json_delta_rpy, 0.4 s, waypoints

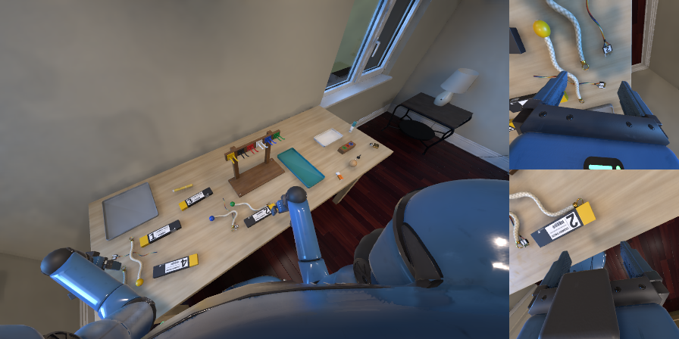R 415 -252 978, 20 2 -98, 1 -100 -2, 94. L 379 557 951, 8 9 -99, 13 99 10, 94. Base. Camera 103 -19 1764, 60 -16 -79, -26 -96 0

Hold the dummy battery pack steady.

{"right": {"position": {"x": 3.9, "y": 3.3, "z": -2.9}, "rotation": {"roll": -0.3, "pitch": 0.6, "yaw": 6.9}}, "left": {"position": {"x": -6.0, "y": 4.4, "z": -5.6}, "rotation": {"roll": -1.2, "pitch": 0.9, "yaw": 5.4}}, "base": {"forward": 0.0, "left": -0.1, "turn_left": 0.0}}
